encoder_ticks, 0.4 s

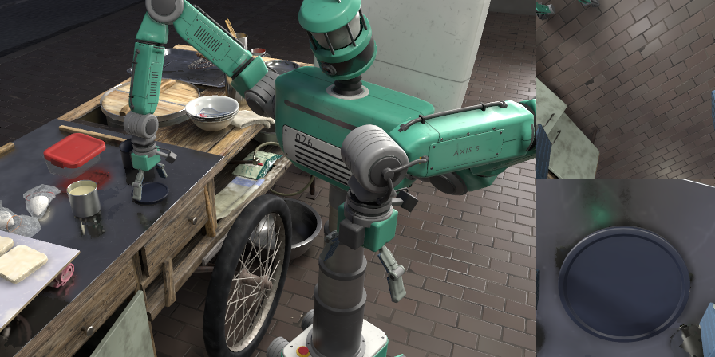R joints 155 40 -27 127 -61 -22 85, 301 -520 24, 0 1 -100, 94 34 0, 116. L joints 153 42 37 95 -48 -86 31, 478 364 336, 0 0 -100, 0 100 0, 116. Torso joints 366. Base. Camera 1034 711 920, -60 -60 -53, -70 71 -1
3814,2501,1738,3492,1356,1803,3017,116,3787,2521,2469,3131,1497,1071,2397,116,366,0,0,2048

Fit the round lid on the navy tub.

3764,2506,1743,3476,1330,1839,3037,116,3788,2521,2469,3132,1497,1070,2397,116,366,0,0,2048
